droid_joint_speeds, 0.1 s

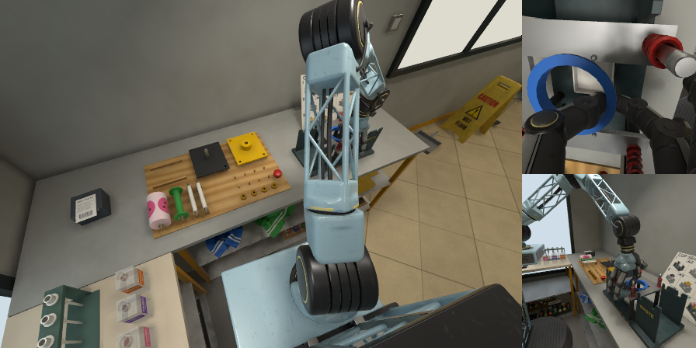R joints 15 47 -39 100 49 47 96, 605 -457 140, 14 2 -99, -99 -8 -14, 0, tips 0 -11 175, 30 94 176, 0 10 177, -30 95 176. Torso joints 545. Base. Head -19 53. Camera 10 179 888, 57 -20 -80, -33 -94 0

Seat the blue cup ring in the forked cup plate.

[0.00, 0.01, 0.00, -0.03, 0.00, 0.01, 0.02, 1.00, 0.000, 0.000, 0.000, 0.000, 0.000, 0.000, 0.000, 0.000, 0.000, 0.000, 0.000, 0.000, 0.000, 0.000, 0.000, 0.00, 0.00, 0.00]
